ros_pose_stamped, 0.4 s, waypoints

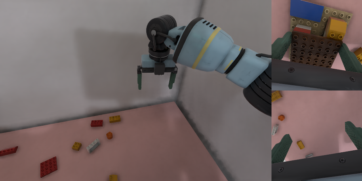R 587 -97 317, 0 0 -100, 0 -100 0, 110. L 348 763 55, 0 0 -100, -98 -22 0, 95. Base. Camera 172 -7 635, 77 -2 -63, -3 -100 0
right_pose: {position: {x: 0.5875, y: -0.0969, z: 0.3165}, orientation: {x: -1.000, y: 0.000, z: 0.002, w: 0.001}}
right_gripper: {position: 0.1100}
left_pose: {position: {x: 0.3478, y: 0.7633, z: 0.0549}, orientation: {x: 0.781, y: -0.624, z: 0.001, w: 0.000}}
left_gripper: {position: 0.0952}
base: {forward: 0.0000, left: 0.0000, turn_left: 0.000}

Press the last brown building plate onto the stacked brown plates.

right_pose: {position: {x: 0.5892, y: -0.0944, z: 0.3164}, orientation: {x: -1.000, y: 0.000, z: 0.000, w: 0.000}}
left_pose: {position: {x: 0.3477, y: 0.7613, z: 0.0449}, orientation: {x: 0.781, y: -0.624, z: 0.005, w: -0.008}}
left_gripper: {position: 0.0851}
base: {forward: 0.0000, left: 0.0004, turn_left: 0.000}
